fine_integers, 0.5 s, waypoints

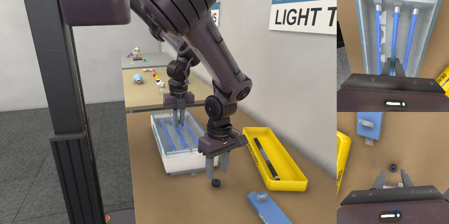R 342 -299 53, 1 0 -100, -94 -34 -1, 44. L 291 -33 96, 0 1 -100, 100 -1 0, 12. Base. Camera 98 -844 483, 17 91 -38, 98 -20 -3
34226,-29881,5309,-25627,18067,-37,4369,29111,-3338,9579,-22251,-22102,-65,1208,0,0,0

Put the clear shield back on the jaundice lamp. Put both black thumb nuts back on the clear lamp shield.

34216,-29890,5307,-25626,18066,-36,4369,29110,-3345,8329,-22259,-22118,-54,0,0,1,1
